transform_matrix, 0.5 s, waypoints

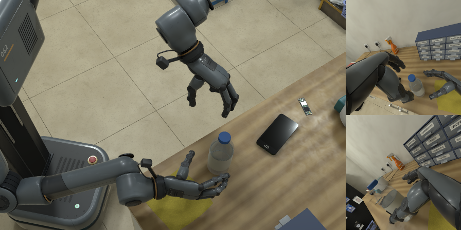R 689 -175 102, 48 86 -20, 87 -49 0, 96, tips 17 -11 122, 29 105 124, 6 105 124, -18 105 121. L 667 -92 275, 4 -26 -97, -99 14 -8, 70, tips 16 -4 123, 27 -90 125, 6 -90 125, -13 -41 67. Camera 679 -672 1121, -10 53 -84, 98 19 1
right matrix: 0.101 0.874 0.476 0.689 0.178 -0.486 0.856 -0.175 0.979 -0.002 -0.204 0.102; gripper: 0.096; thumb: 0.017 -0.011 0.122; index: 0.029 0.105 0.124; middle: 0.006 0.105 0.124; ring: -0.018 0.105 0.121
left matrix: -0.155 -0.987 0.037 0.667 -0.956 0.140 -0.259 -0.092 0.250 -0.076 -0.965 0.275; gripper: 0.070; thumb: 0.016 -0.004 0.123; index: 0.027 -0.090 0.125; middle: 0.006 -0.090 0.125; ring: -0.013 -0.041 0.067

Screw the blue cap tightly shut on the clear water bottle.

right matrix: 0.100 0.875 0.474 0.657 0.176 -0.484 0.857 -0.232 0.979 -0.002 -0.203 0.140; middle: 0.006 0.106 0.125; ring: -0.018 0.106 0.121
left matrix: -0.154 -0.987 0.034 0.655 -0.956 0.141 -0.257 -0.086 0.249 -0.072 -0.966 0.287
